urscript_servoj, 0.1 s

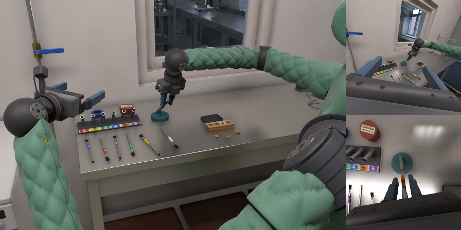R joints 85 43 -79 117 -110 99 91, 739 -142 90, 31 -11 -95, -35 -94 0, 27. L joints 34 41 3 114 -66 71 -36, 703 307 299, 27 -96 -7, -96 -26 -8, 110. Torso joints 552. Camera 41 836 618, 51 -74 -44, -83 -56 0
servoj([1.4765, 0.7476, -1.3747, 2.0394, -1.9174, 1.7276, 1.5879]) # right
rq_move(191) # right
servoj([0.5976, 0.7228, 0.0477, 1.9911, -1.1550, 1.2406, -0.6232]) # left
rq_move(0) # left
set_torso([0.552])

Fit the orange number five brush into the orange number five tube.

servoj([1.4764, 0.7469, -1.3750, 2.0385, -1.9172, 1.7280, 1.5874]) # right
